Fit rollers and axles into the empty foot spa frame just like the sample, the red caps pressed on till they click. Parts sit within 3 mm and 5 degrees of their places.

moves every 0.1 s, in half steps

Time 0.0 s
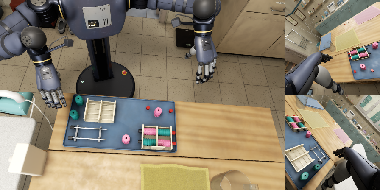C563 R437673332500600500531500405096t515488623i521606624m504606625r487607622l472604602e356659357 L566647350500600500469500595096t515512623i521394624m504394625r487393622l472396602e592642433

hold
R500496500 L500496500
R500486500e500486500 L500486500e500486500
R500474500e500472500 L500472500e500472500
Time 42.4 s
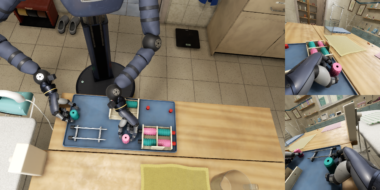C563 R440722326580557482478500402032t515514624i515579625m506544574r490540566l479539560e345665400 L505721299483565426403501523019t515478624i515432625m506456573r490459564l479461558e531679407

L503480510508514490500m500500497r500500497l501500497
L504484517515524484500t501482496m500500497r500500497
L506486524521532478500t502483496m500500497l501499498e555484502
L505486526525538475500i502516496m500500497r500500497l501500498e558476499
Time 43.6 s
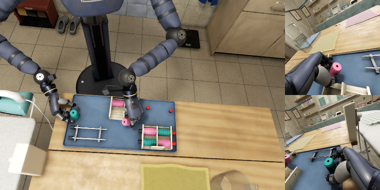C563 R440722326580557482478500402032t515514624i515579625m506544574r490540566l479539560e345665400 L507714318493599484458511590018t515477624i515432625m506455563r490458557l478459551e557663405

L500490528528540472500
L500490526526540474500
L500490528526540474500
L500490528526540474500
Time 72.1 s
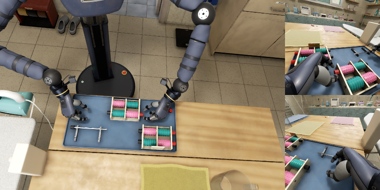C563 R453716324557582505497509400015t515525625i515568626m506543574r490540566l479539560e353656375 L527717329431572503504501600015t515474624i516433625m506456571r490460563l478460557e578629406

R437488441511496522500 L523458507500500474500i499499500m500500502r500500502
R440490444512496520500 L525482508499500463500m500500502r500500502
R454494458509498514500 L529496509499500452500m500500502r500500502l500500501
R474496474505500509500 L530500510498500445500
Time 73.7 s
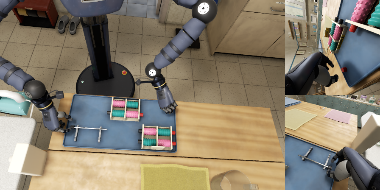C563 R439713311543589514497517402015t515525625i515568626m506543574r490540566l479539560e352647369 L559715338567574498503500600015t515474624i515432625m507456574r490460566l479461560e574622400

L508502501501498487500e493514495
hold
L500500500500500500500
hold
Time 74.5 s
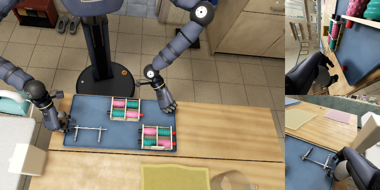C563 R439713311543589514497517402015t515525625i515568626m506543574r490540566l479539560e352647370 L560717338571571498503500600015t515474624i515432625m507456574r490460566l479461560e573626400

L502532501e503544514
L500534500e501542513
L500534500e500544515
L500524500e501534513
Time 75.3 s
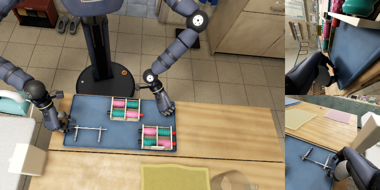C563 R439713311543589514497517402015t515525625i515568626m506543574r490540566l479539560e352647370 L560726338570571498502501600015t515474624i515432625m507456574r490460566l479461560e573639404

L500500500
R500502500 Lt500496500i500504500
R500508500 L502500501i500505500
R499516502 Lt500496500i501505500
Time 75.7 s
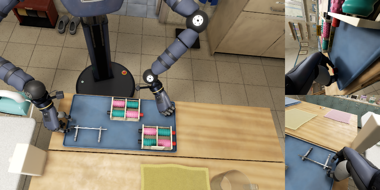C563 R439714311543589514497517402015t515525625i515568626m506543574r490540566l479539560e352647370 L561726338570571498502500600011t515472624i515434626m507456574r490460566l479461560e573639404

R500526500 L502502501t500496500i501505500
R500532500 Li501505500
R500534500 Lt500496500i500505500
R498534499 L500498500t500498499i500503499
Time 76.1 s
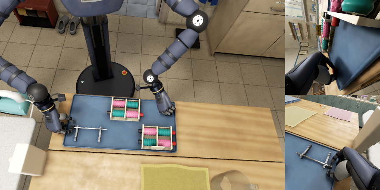C563 R439721311543589515497518402015t515525625i515568626m506543574r490540566l479539560e353650370 L561726338571571498502500600007t515469625i516439626m506456574r490460566l479461560e573639404

R500524500499500502500 L497488501499500502500t501492498i501508497m500500498r500500498l500499498
R500514500 L497480503499502508500t501486495i502514494m500500497r500500497l500500497
L490482503497504518500t501484495i502515495l501500497
R499500502 L483486504495506530500t501483495m500500497r500500497l501500497
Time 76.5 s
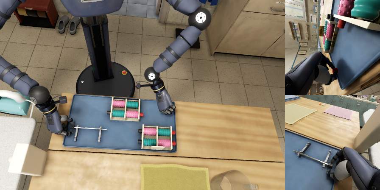C563 R439725311543589514497517402015t515525625i515568626m506543574r490540566l479539560e354652370 L559724338565576496504502600005t515468624i516441625m507456571r490460563l479461557e576636407

L478490506492508542500m500500497r500500497
L476492508492508548500t502484495m500500497l500500498e538484550
Re500494496 L475494509493510551500t502485495i503515494m500500497r500500497l500500498e534486550
L474494507491510550500e531494553
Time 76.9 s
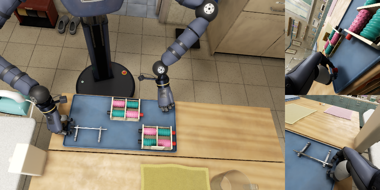C563 R439725311542589514497517402015t515525625i515568626m506543574r490540566l479539560e354651370 L553722339536593488509510599004t515467624i516440625m507456568r490460560l479461554e584633417

L474494505491510550500m500500497r500499497l500499498
L476496508491510550500
L476496508491510550500m500500497l500499498
L476498508493510551500m500500497r499499498
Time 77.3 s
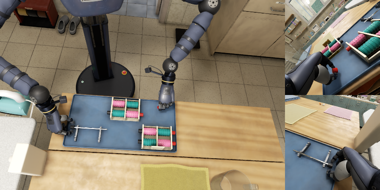C563 R439725311543589514497517402015t515525625i515568626m506543574r490540566l479539560e354651370 L546722340498598480510520597004t515467624i517440625m507456565r490459558l479460552e589635428

L476498506493510551500
L474498505490510552500
L474500507490510552500t503485495m500499500r500498499l500499499
L474502507491510550500
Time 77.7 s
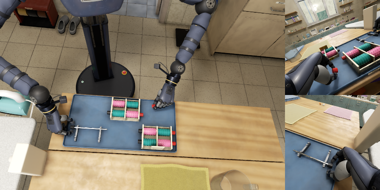C563 R439725311543589514497517402015t515525625i515568626m506543574r490540566l479539560e354651370 L539721341459588476508530595004t515467624i517440625m507456563r490458556l478459551e589645437

L474500505491510550500
L474500505492508548500
L480500503492506536500t501487496i501512496
L488500502496504520500
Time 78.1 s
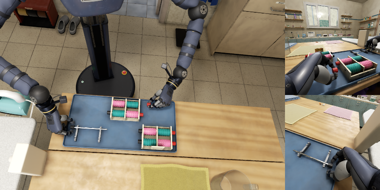C563 R439725311542589514497517402015t515525625i515568626m506543574r490540566l479539560e354651370 L533720342433570475503536593005t516467624i517440625m507455563r490457556l478458551e584656441

L495500502498502510500
hold
hold
hold
Rt500505500i500494500
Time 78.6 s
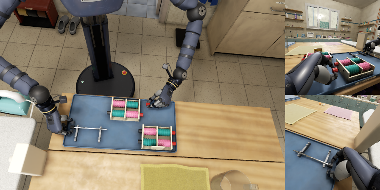C563 R439725311543589514497517402015t515525625i515568626m506543574r490540566l479539560e354651370 L532720343428565475502538593005t516467624i516440625m507455563r490457556l478458551e583657440

R502502501t500506500i500493500
Rt500506500i501493500
Rt500505500i501493500
R500500500t499505500i500498500
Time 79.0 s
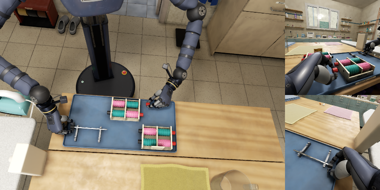C563 R439725311543589514497517402007t515531625i516562626m506543574r490540566l479539560e355651370 L532720343428565475502538593005t516467624i516440625m507455563r490457556l478458551e583657440

Rt500503499i501495498
Rt501509497i502489496m500500498r500500498l500500498
Rt502515495i503483494m500500497r500500497l501500497
R500498500t502517494i503482493m500500497
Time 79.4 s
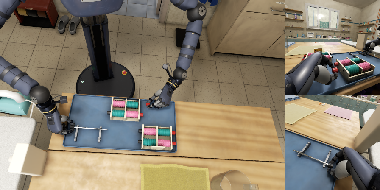C563 R439725311542589514497517402004t515532624i516560626m506543573r490540564l479539558e355651370 L532720343428565475502538593005t516467624i516440625m507455563r490457556l478458551e583657440

R500496500m500500497r500500497l501501497
R500486500m500500497r500500497
R497476507501500498500m500500497l500500498
R490466535505500498500m500500497r500500497l500500498
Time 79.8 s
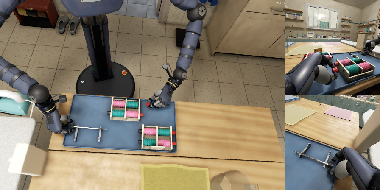C563 R439722311543589514497517402004t516533624i517559625m506544569r490540561l479540555e353650370 L532720343428565475502538593005t516467624i516440625m507455563r490457556l478458551e583657440

R484464567510500496500
R479474586513500494500i501483494m500500497r500501497l500501498
R477492596515500495500
R479512597515498495500m500500497l500501498
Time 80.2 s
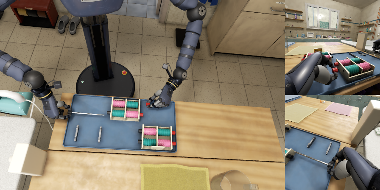C563 R435717329546586522497526403004t516533624i516559626m507544566r490541558l479540553e344644377 L532720343428565475502538593005t516467624i516440625m507455563r490457556l478458551e583657440

R479524591515498495500r499501499
R486524563510500496500
R492518536506500496500m500501498l500501499
R499510514r500501499
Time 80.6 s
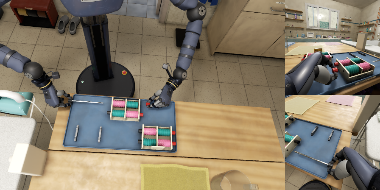C563 R432721344549583529499533406004t516533624i516559626m507544564r490541557l478541551e340642382 L532720343428565475502538593005t516467624i516440625m507455563r490457556l478458551e583657440

R499504504
hold
hold
R510502497502500501500
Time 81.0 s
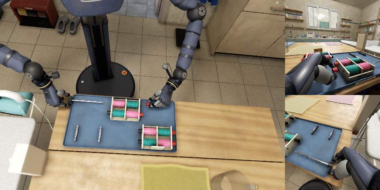C563 R432722344549582529499534406004t516533624i516559626m507545562r490542556l478542551e340642382 L532720343428565475502538593005t516467624i516440625m507455563r490457556l478458551e583657440

R520506497
R530506499e520520482
R533506498499498502500
R527502498
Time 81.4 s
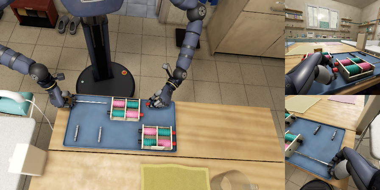C563 R437723344548583530499534406004t516533624i516559626m507545562r490542556l478542551e344646379 L532720343428565475502538593005t516467624i516440625m507455563r490457556l478458551e583657440

R515500500
hold
hold
Lt500487496
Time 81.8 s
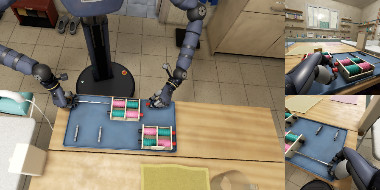C563 R439723344547583530499534406004t516533624i516559626m507545562r490542556l478542551e345647378 L532720343428565475502538593005t516467624i516440625m507455563r490457556l478458551e583657440

hold
hold
R500500500501502498500
R501500503
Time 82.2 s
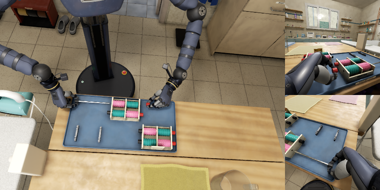C563 R439723344548582530499534406004t516533624i516559626m507545562r490542556l478542551e345647378 L532720343428565475502538593005t515467624i516440625m507455563r490457556l478458551e583657440

R504500501
R511498500
R515498500
R518500498
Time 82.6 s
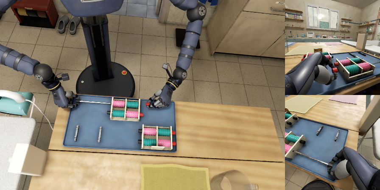C563 R441723344548582530499535406004t516533624i516559626m507545562r490542556l478542551e346648378 L532720343428565475502538593005t515467624i516440625m507455563r490457556l478458551e583657440

R520500499499500502500
R520498499499500504500
R517498500
R511500500
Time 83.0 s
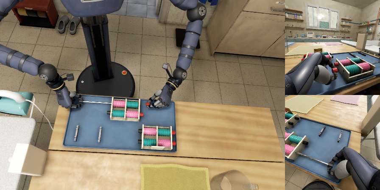C563 R445723344547583529498534406004t515533624i516559626m507545562r490542556l478542551e349651376 L532720343428565475502538593005t515467624i516440625m507455563r490457556l478458551e583657440

hold
hold
hold
R508500501 L496502499513502501500
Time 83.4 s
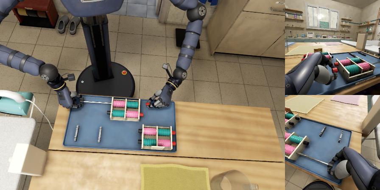C563 R446723344547583529498534406004t515533624i516559626m507545562r490542556l478542551e349652376 L532720343428565475502538593005t515467624i516440625m507455563r490457556l478458551e583657440

R519500501 L493506497526502500500
R530500499 L491512494540504501500
R541500499 L491514494549504502500t502486496i502513496
R544498498 L498510495539502500500t502485495i503515495
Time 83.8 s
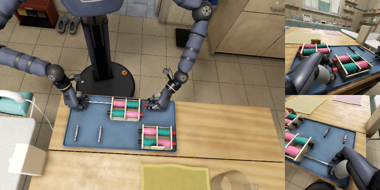C563 R453723344547583529498534406004t515533624i516559626m507545562r490542556l478542551e354656374 L530723342427568498504508600005t515467624i516440625m507455563r490457556l478458551e585646428

R544498498501500498500 L499506497524502499500
R543498500 L500502500
R540498501e533516483 L500500500503500499500
R530500501
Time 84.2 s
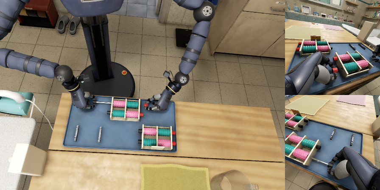C563 R463723344548583530499534406004t515533624i516559626m507545562r490542556l478542551e361661371 L530724342427569503504500600004t515467624i517440625m507455563r490457556l478458551e585641423

R517500500
R508500501
hold
hold
hold
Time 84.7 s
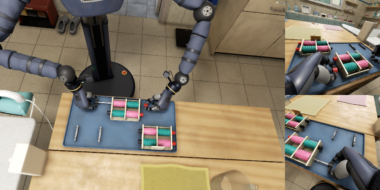C563 R464723344548583530499534406004t515533624i516559626m507545562r490542556l478542551e363662370 L530723342427569503504500600004t515467624i517440625m507455563r490457556l478458551e585641423

R509500499
R520500499
R532498500 L497500501
R541498499 L496500500499500502500t503485495
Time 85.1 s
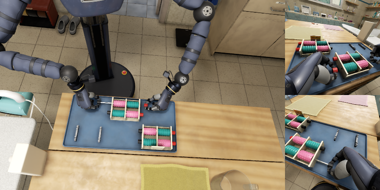C563 R468723344548583530499535406004t515533624i516559626m507545562r490542556l478542551e367664369 L529724342427569503504500600004t515467624i517440625m507455563r490457556l478458551e585641423

R544500498 L493500502
R544500498498498499500 L489502500501500503500
R539498498 L487500501
R532498500 L487500501
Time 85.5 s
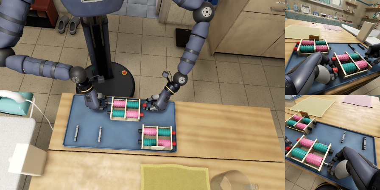C563 R478723343547583530500534406004t515533624i516559626m507545562r490542556l478542551e375667367 L527724342426567503504500600005t516467624i517440625m507455563r490457556l478458551e584642423

R521498502 L487500501
R510498502 L488500502
L491498501
L494498500
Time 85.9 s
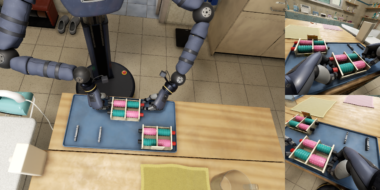C563 R480723343547583530499534406004t515533624i516559626m507545562r490542556l478542551e378668366 L525724343426568503504500600004t516467624i517440625m507455563r490457556l478458551e584643422

R500500500
hold
hold
hold
R502498501t500508498i501491497 Lt501492498i500508498
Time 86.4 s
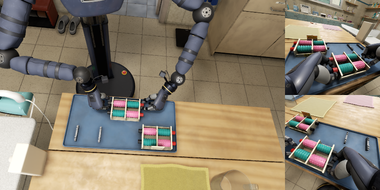C563 R480723343548583530500534406004t515533624i516559626m507545562r490542556l478542551e378669366 L525724342426568503504500600004t516467624i517440625m507455563r490457556l478458551e584643422

Rt500499500i500499500 L497500501t500501500i500501500
Rt500498500i500501500 Lt500502500i500499500
Rt500498500i499503500 L500500500t500503500i500498500
R500500500t501497500i500504500 Lt500503500i500496500
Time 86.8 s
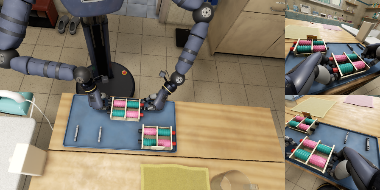C563 R481723343548583530500534406008t515530624i515562626m507545562r490542556l478542551e378669366 L525724342426567503504500600008t515469624i516438626m507455563r490457556l478458551e584643422

R498500499t500494500i499508500m500500502r500499502l500499501 Lt500505500i500494500m500500502r500501502l500501501
R485500500t500495500i500506499m500499507r500497503l501497503e487490499 L511500500i499495499m500501506r500504504l501502505
R473500502498502499500t500497500m500499505r500499506l500499504e473488504 L523500501m500502508r500501505l500501504
R472500510488504491500m500498505r500499504l500499503 L526498506499500497500i499499500m499501508r500501503l501502504
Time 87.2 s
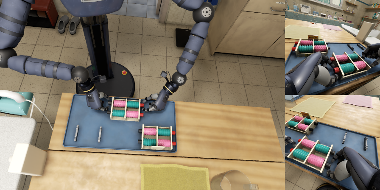C563 R478723343548583529499533406016t515525624i515568625m507544568r490540559l478540553e375667366 L527724342426567503504500600015t515474624i516432625m507456568r490460559l478460554e584642423

R477500521477506482500m500500505r500500503l500501504 L521496513m500500502r500499505l501501504
R485498528467508474500m500500505r500500502l501499504 L513494520500498496500m500500502l501501504
R495498530464508471500m499501504r500500502l501499504 L507494526500498496500m500500502l500499503
R502498527468506472500i500499500r500500502 L502494522500498496500r500500502l500500502
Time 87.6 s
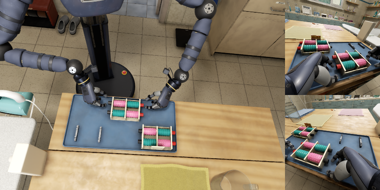C563 R475723348563577508498512401016t515525624i515569625m507543573r490540563l479539558e366672379 L530723346428570502503500600015t515474624i515432626m507457572r490459564l479461559e587640427

R506500522474506479500r500500502 L499496514l500500501
R509500510485504488500m500500501r500500502 L495498507
R508500501 L492500503m500500501r500501501
R509500499498500499500 L491500501
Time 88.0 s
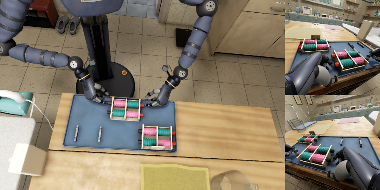C563 R477722350571571498496501400016t515525624i515569625m506543574r490540565l479539559e365677387 L529722349429570502503500600015t515474624i515432626m506457574r490459565l479461559e588639428

R508500501 L489500500
R512500503 L487500501
R520500504i500500501 L480500503500502500500
R526498506e519506490 L473502502i500499500
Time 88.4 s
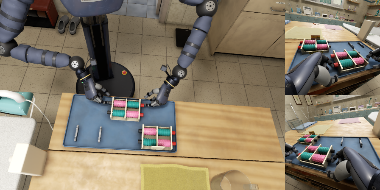C563 R478722350570571496495499400016t515525624i515568625m506543574r490540566l479539559e366678387 L529722348430571501501501600015t515474624i515432625m506457574r490460566l479461559e588639428

R530498505 L467502502
R535500505 L464502503i501499500
R536500506 L464502505
R536500508i501501501
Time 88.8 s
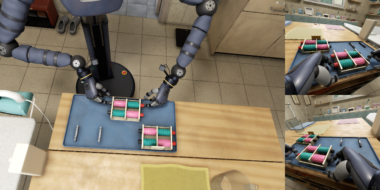C563 R478722350569572494493499400015t515525624i515568625m506543574r490540566l479539559e368678387 L528722348431573499499501600015t515474624i515432624m506457574r490460566l479461559e588639429

R534500507 Li501499501
R522500504 L475502503
R510500502 L488502502
R498500499 L500502500i501500501
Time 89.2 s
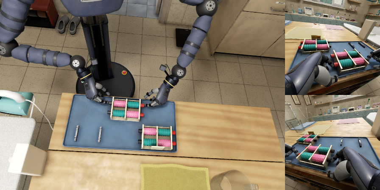C563 R478722350569572495493499400016t515525624i514569625m506543574r490540566l479539559e367678387 L528722349430572500500501600015t515474624i514431625m506457574r490460566l479461559e588639429

R487500499 L510502497i501500501
R484500498 L513502490
R485500500 L509502482i500501500
R489500500 L501502477
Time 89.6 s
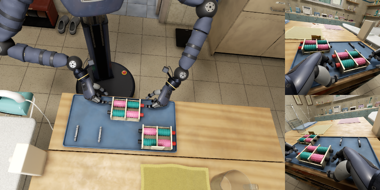C563 R475722350571571497496500400016t515525624i516569626m506543574r490540566l479539559e363676388 L530723346429571502503500600016t515474624i516431626m506457574r490460566l479461559e587639427

R494500500 L495502474
L488502482
L482502491
L479500498
